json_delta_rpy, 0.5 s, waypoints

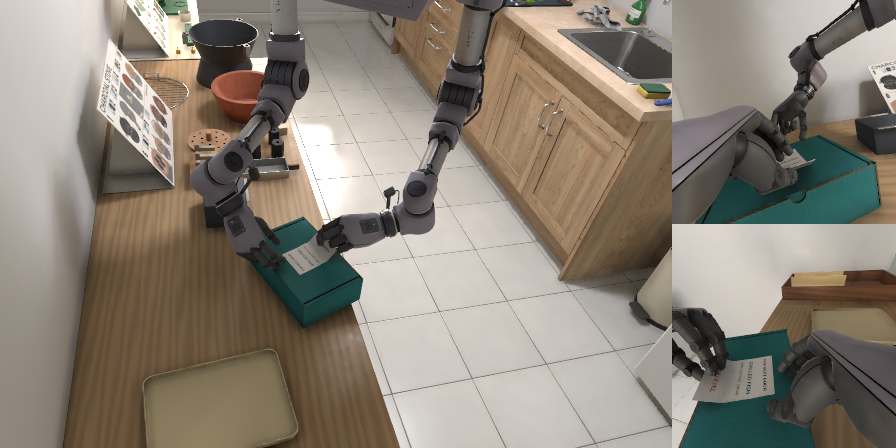R 388 -39 899, -42 46 -78, 81 57 -10, 41, tips 15 19 124, 23 75 125, 5 75 126, -11 40 66, -27 37 59. L 312 52 911, 12 -66 -74, -73 45 -52, 17, tips 14 -30 125, 22 -62 126, 5 -62 126, -11 -40 66, -27 -38 59. Base. Camera 1135 353 1748, -70 -24 -67, -39 92 8

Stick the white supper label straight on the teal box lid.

{"right": {"position": {"x": -4.6, "y": -2.2, "z": -6.1}, "rotation": {"roll": -0.7, "pitch": 0.9, "yaw": 0.0}, "grip": 0.45, "thumb": {"thumb_x": -0.1, "thumb_y": -0.5, "thumb_z": 0.1}, "index": {"index_x": 0.1, "index_y": -0.4, "index_z": 0.1}, "middle": {"middle_x": 0.0, "middle_y": 4.7, "middle_z": 1.5}, "ring": {"ring_x": 0.1, "ring_y": 0.1, "ring_z": 0.0}, "little": {"little_x": -0.1, "little_y": 0.5, "little_z": 0.2}}, "left": {"position": {"x": -4.6, "y": 1.4, "z": -3.5}, "rotation": {"roll": 1.7, "pitch": 2.5, "yaw": 0.7}, "grip": 0.17, "thumb": {"thumb_x": 1.1, "thumb_y": -1.0, "thumb_z": 0.1}, "index": {"index_x": 0.5, "index_y": 0.1, "index_z": 0.0}, "ring": {"ring_x": -0.1, "ring_y": 0.0, "ring_z": 0.1}, "little": {"little_x": -0.3, "little_y": -0.1, "little_z": -0.6}}, "base": {"forward": -0.3, "left": 0.0, "turn_left": 0.0}}
